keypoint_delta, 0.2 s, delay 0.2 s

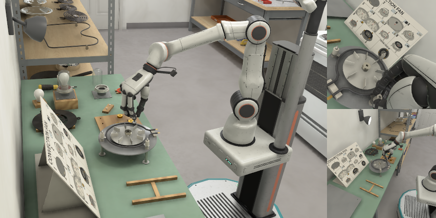R -60 797 1383, 0 100 -4, -78 -3 -63, 4, tips 21 53 177, 33 79 178, 9 78 178, -14 60 79, -31 60 72. Base. Camera 919, 4 48 88, 100 -8 0

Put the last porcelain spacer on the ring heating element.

R500512499496499498503500503t501509497i499495498m499496498r500500500l501499501 B500500500
